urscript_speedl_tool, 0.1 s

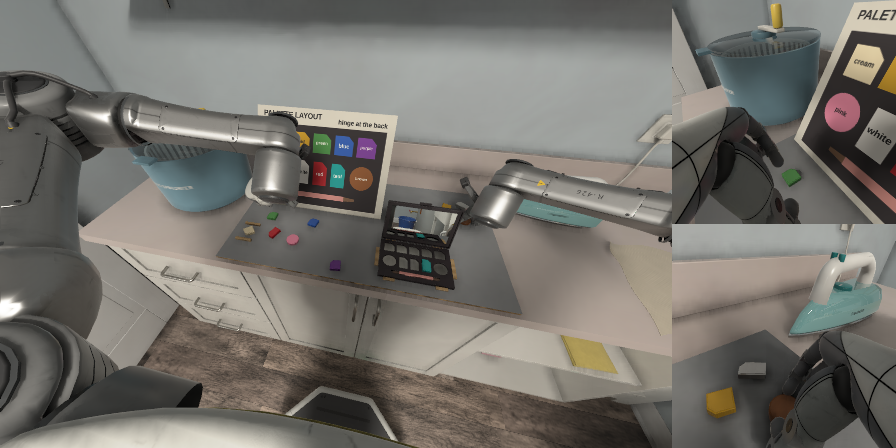R 406 506 495, -16 89 44, 94 1 34, 16, tips 16 27 122, 18 71 123, 7 47 78, -11 43 70. L -149 396 458, 21 88 42, 90 0 -44, 23, tips 15 -23 122, 17 -78 124, 7 -47 80, -11 -43 71. Base. Head 11 47. Camera 524, 0 73 68, 100 0 0

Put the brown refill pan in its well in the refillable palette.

speedl(in_tool([-0.001, -0.017, -0.035, 0.03, 0.03, -0.08]), a=5) # right
rq_move(254) # right
set_thumb([0.000, 0.000, 0.000]) # right
set_index([0.000, 0.000, 0.000]) # right
set_middle([0.000, 0.001, -0.018]) # right
set_ring([0.000, 0.001, -0.017]) # right
speedl(in_tool([0.000, 0.000, 0.000, 0.00, 0.00, 0.00]), a=5) # left
rq_move(197) # left
set_thumb([0.000, 0.000, 0.000]) # left
set_index([0.000, 0.000, 0.000]) # left
set_middle([0.000, 0.000, 0.000]) # left
set_ring([0.000, 0.000, 0.000]) # left
set_base([0.000, 0.000, 0.00])
set_head([0.00, 0.00])
